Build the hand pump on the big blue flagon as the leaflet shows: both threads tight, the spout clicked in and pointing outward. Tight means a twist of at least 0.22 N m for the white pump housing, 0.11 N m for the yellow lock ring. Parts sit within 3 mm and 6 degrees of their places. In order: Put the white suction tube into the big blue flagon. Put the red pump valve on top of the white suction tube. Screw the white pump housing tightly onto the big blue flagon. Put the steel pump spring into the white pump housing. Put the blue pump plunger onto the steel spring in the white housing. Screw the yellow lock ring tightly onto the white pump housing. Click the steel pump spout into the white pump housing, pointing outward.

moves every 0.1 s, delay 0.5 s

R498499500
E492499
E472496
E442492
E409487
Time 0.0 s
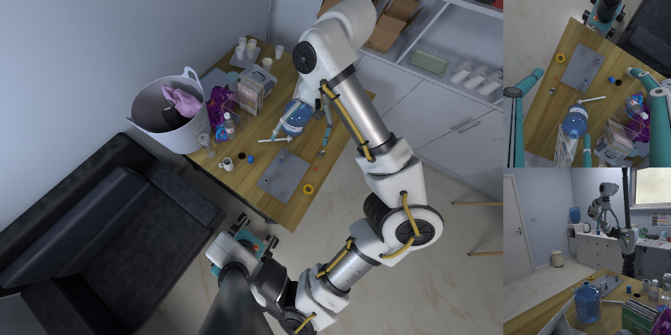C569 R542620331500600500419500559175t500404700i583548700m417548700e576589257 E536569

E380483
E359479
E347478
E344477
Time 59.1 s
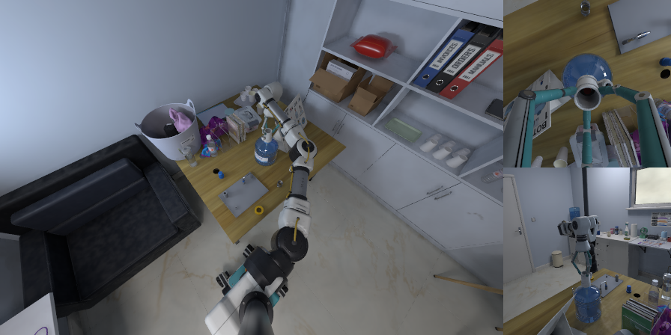C558 R529704450499600500407499538043t500473698i524516699m475514698e558648361 E457557

R498498494499566500500
R497498494499566500500m533481487e493500502
R497499495499566500500e491500502
R497498496500567500500e492499503
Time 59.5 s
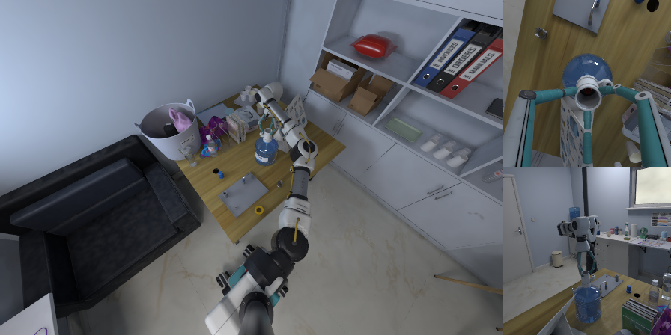C558 R529704449499600500465500594043t500474698i525516699m476515698e558649361 E457557

R497499496500567500500i466479487m532479487
R497499496500566501500
R498499497499566501500i465481486m531480487
R498499497499566501500
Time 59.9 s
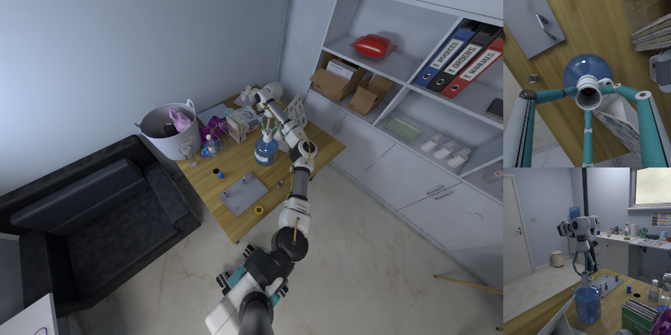C558 R529704449499600500544500590043t500475698i526516699m477516698e558649361 E457557

R498499497499566500500e490499502
R498499497500566500500
R499499498500563500500t500517495i473487491m523485491
R499498498500544501500t500506499i491496498m508495498
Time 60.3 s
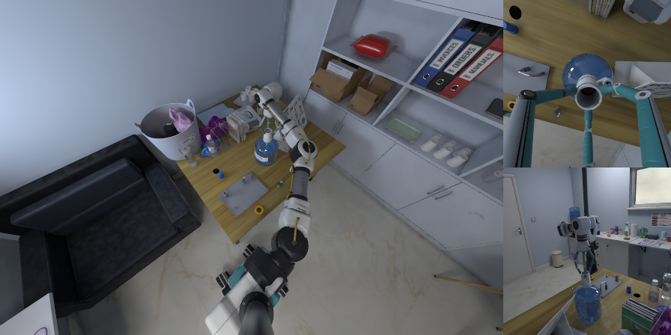C558 R528704449499600501596500529043t500474698i527515699m478516698e558650362 E457557

Rt500500499i500501500m500501500
Rt500499500i501501500m499501500
R500498497500498500500t500499500i501501500m498501500
R500498496500480500500t500498500i501501500m498501500
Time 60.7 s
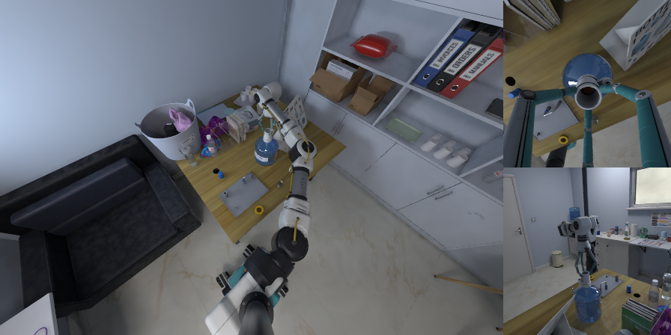C558 R528704450500600500591500460043t500473698i526514699m478515698e557649362 E457557

R500499496500461500500t500495500i503503500m495502500
R500499496500448500500t500494500m495501500
R500499497501443500500t500496501m495501501e497499501
R499498497501442500500t500498501i500500501m497500501
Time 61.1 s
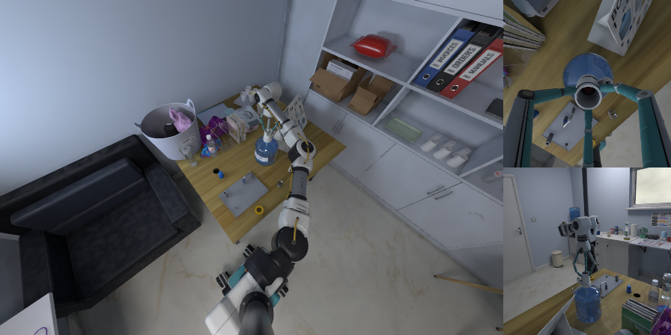C558 R528704450499600500577501436048t500471698i529516699m476517699e557650362 E457557

R500498496501441500500
R500498496500442500500
R501499496500442500500
R500499497500442500500e495497501
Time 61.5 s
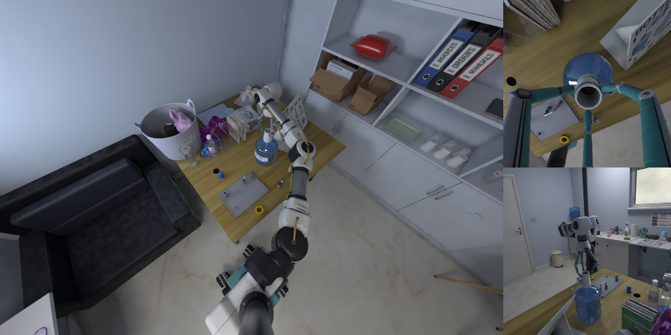C558 R528704450500600500599500485058t500465699i532518699m470518699e557650362 E457557

R501499497500441500500
R501498497500441500500
R500498497500441500500
R500498497500442500500
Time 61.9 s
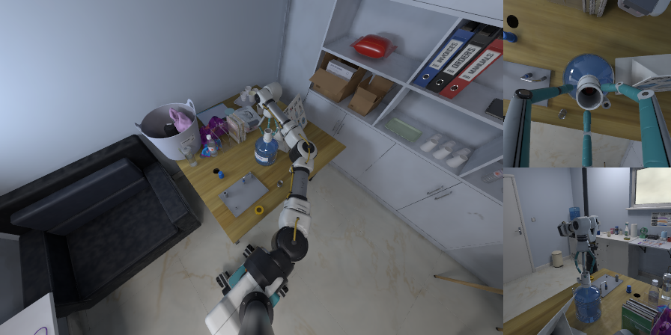C558 R528704449499600500584501554059t500464699i532518700m469518700e558650362 E457557

R501498497500445500500t500502500i497498499m502498500
R501498497500462500500t500508500i492495499m507496500
R500498498501484500500t500511500i489494500m510494500
R499498498501514500500t500511500i490494500m500501500e496498502
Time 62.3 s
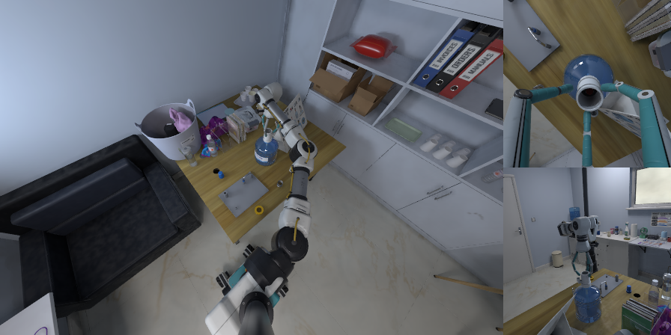C558 R529704449499600500535501594059t500464699i531518700m469518700e558649362 E457557

R499499497500537500500t500501500i496498499m505498499
R499499497500552500500t500507497i485493495m518491495
R500499497500557500500t500517493i472488489m530480489
R500499497500558500500t500523492i464482486m536479486e495500502
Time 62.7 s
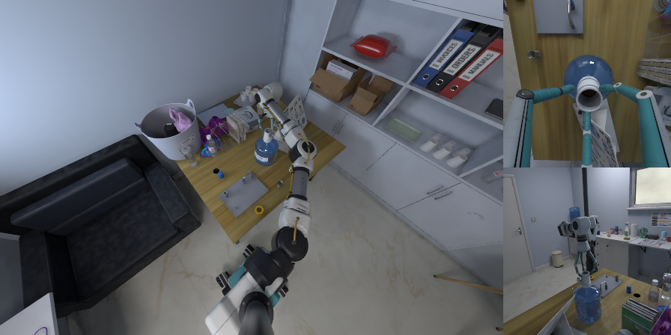C558 R529704449499600500477500597048t500472699i527515700m471515700e558650362 E457557

R500499497500558500500
R500498497500559500500t500521493i464483486
R500498497500559500500i464485486m532479487
R500499497500558501500i463487486m530479488
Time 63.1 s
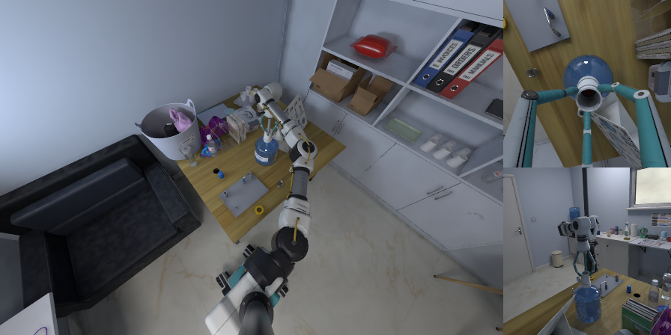C558 R529704449499600500521500598044t500476698i526512699m473516700e558649362 E457557

R501498497500555501500i462487486e494499503
R501498497500538500500
R501498496499520500500
hold
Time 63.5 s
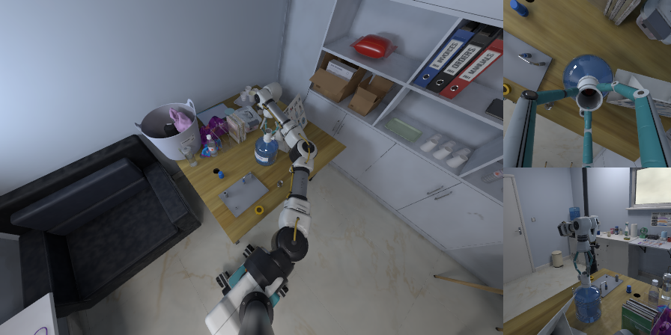C558 R528704449500600500585500552041t500477698i528510699m476516699e558650362 E457557

Ri461488486
hold
R501498495500500500500
R501498495500504500500
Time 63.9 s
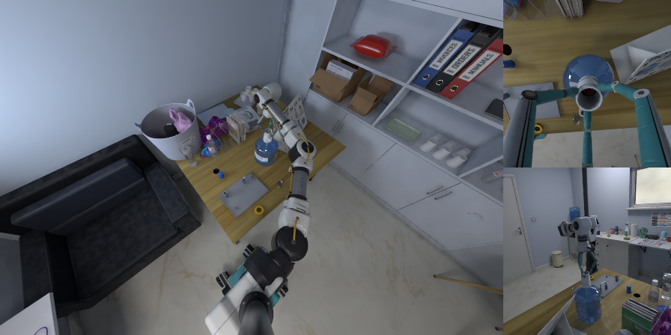C558 R528705450500600500600500504042t500476698i528510699m476515699e557650362 E457557

R501498495500508500500
R501498495500511500500i461489486
R501498495500512500500
R501498495500513500500
R501498495500513501500
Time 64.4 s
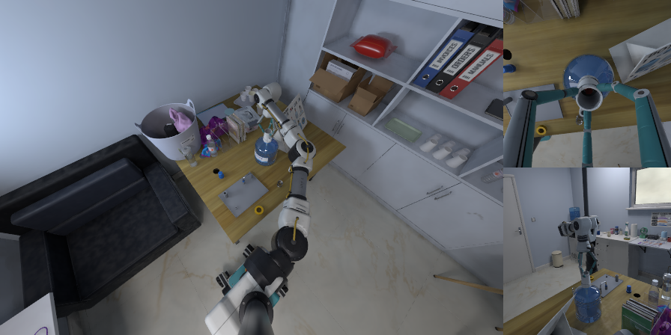C558 R528705450500600500600500502042t500476698i528511699m475515699e557650362 E457557

R501498495500513501500i460490486
R501498495500512500500
R501498495499512500500
R501498495499513500500
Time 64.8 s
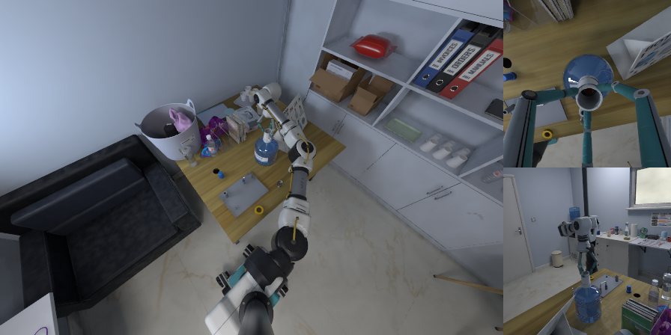C558 R528705450500600501599500488042t500476698i528511699m476515699e557650362 E457557

R501498495500513500500t501522493i459492486m529479488
R501498495500513500500
R502498495500510500500
R502498495500508500500t501521493i457494485m528476488
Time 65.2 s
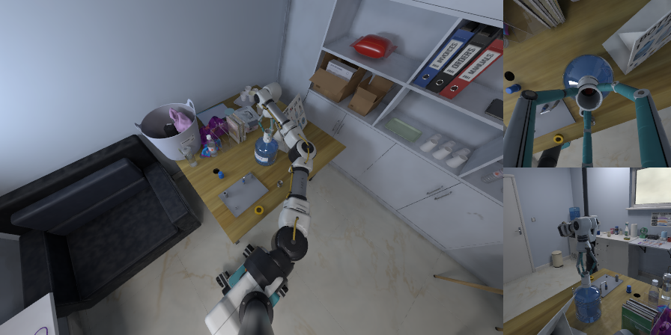C558 R528705450500600501596500473042t500476698i528510699m476515699e557651362 E457557

R500498496500498500500
Rt501521493i456496485m526475488
hold
hold
